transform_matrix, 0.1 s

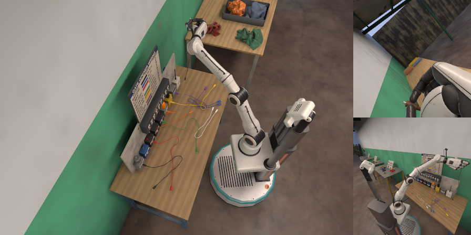R 451 -713 671, 47 -86 -19, -88 -47 -3, 0, tips 24 50 155, 26 78 157, 9 64 89, -14 61 79, -31 60 72. Base. Camera 560 721 1819, 2 -50 -87, -100 5 -5
matrix: 0.066 -0.882 0.466 0.451 -0.178 -0.470 -0.865 -0.713 0.982 -0.026 -0.188 0.671; gripper: 0.000; thumb: 0.024 0.050 0.155; index: 0.026 0.078 0.157; middle: 0.009 0.064 0.089; ring: -0.014 0.061 0.079; little: -0.031 0.060 0.072
base: 0.000 0.000 0.000

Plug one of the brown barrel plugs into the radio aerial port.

matrix: 0.103 -0.891 0.442 0.451 -0.218 -0.454 -0.864 -0.728 0.970 -0.007 -0.241 0.632; thumb: 0.026 0.063 0.149; index: 0.028 0.066 0.150; little: -0.030 0.059 0.072
